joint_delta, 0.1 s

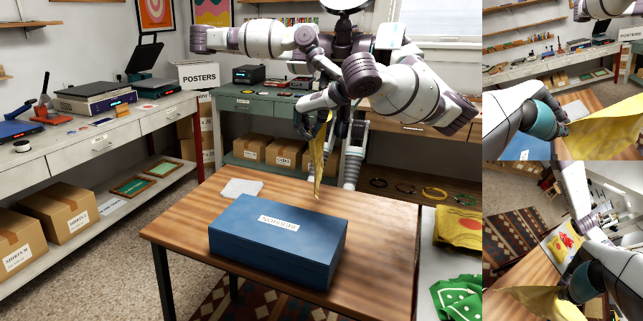R joints 124 43 -88 138 76 -55 0, 495 47 1142, 43 0 -90, -7 100 -3, 0, tips 16 49 154, 26 62 154, 6 64 155. L joints 93 29 -51 80 107 -93 -31, 726 51 1114, -34 -8 -94, -6 100 -6, 0, tips 21 -53 154, 32 -67 156, 6 -61 154. Torso joints 474. Base. Camera 1655 294 1456, -80 -42 -42, -45 89 -2

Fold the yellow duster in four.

R485505493514462516514500t508528490i503484494m500491495 L515498488514479486484500t504473489i497520492m501507496 T502 B500500500
